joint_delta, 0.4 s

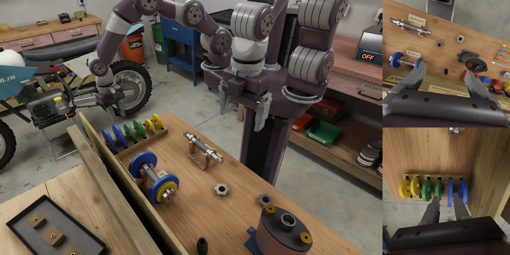R joints 22 44 11 83 -1 43 62, 481 -365 1033, -5 1 -100, 99 10 -5, 34. L joints -5 11 -4 119 0 54 5, 382 159 1220, 0 0 -100, 0 100 0, 94. Torso joints 843. Base. Camera 785 401 1554, -54 -57 -62, -70 71 -5

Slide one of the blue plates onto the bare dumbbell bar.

R527559502448509461582500 B500500500
